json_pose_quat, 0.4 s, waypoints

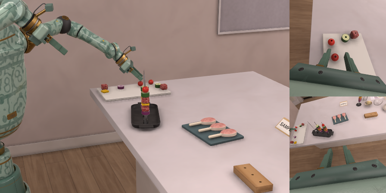R 524 -125 391, 48 52 -70, 74 -68 1, 34. L 432 698 66, 64 31 -71, 44 -90 0, 43. Base. Camera 1447 -1416 734, -40 86 -32, 91 42 -1
{"right": {"position": [0.524, -0.125, 0.391], "rotation": [0.153, -0.845, -0.373, -0.353], "gripper": 0.034}, "left": {"position": [0.432, 0.698, 0.066], "rotation": [0.087, -0.899, -0.210, -0.374], "gripper": 0.043}, "base": [0.000, 0.000, 0.000]}

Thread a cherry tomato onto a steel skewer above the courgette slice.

{"right": {"position": [0.525, -0.125, 0.391]}, "left": {"position": [0.431, 0.703, 0.063], "rotation": [0.089, -0.899, -0.211, -0.374]}}
